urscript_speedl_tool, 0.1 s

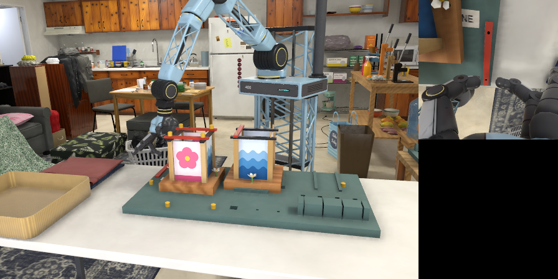R -199 463 1392, -6 100 2, -97 -6 21, 28, tips 0 -27 158, 30 125 157, 0 25 161, -30 123 159. Base. Camera 542, -1 27 96, 100 3 0

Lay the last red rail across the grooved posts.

speedl(in_tool([0.004, -0.003, 0.040, 0.00, 0.00, 0.00]), a=5)
rq_move(207)
set_thumb([0.000, 0.000, 0.000])
set_index([0.000, 0.000, 0.000])
set_middle([0.000, 0.000, 0.000])
set_ring([0.000, 0.000, 0.000])
set_base([0.000, 0.000, 0.00])
